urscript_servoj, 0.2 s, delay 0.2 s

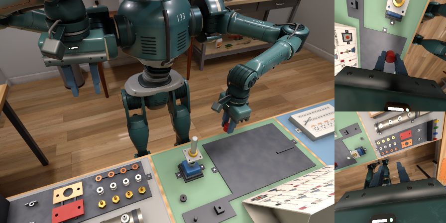R joints 139 53 -112 100 -61 106 48, 402 -286 1268, -1 -5 -100, -7 -100 5, 36. L joints 89 39 -95 110 -93 85 -18, 417 130 1005, 0 -1 -100, -100 -1 0, 25. Torso joints 472. Base. Camera 812 -243 1539, -69 25 -68, 34 94 0
servoj([2.4320, 0.9289, -1.9542, 1.7418, -1.0603, 1.8515, 0.8439]) # right
rq_move(173) # right
servoj([1.5487, 0.6808, -1.6555, 1.9254, -1.6191, 1.4774, -0.3159]) # left
rq_move(197) # left
set_torso([0.472])
set_base([0.000, 0.000, 0.0000])

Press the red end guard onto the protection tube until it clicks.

servoj([2.4323, 0.9284, -1.9541, 1.7426, -1.0598, 1.8510, 0.8452]) # right
servoj([1.5754, 0.4022, -1.6065, 1.7609, -1.5718, 1.5264, -0.2046]) # left
rq_move(254) # left
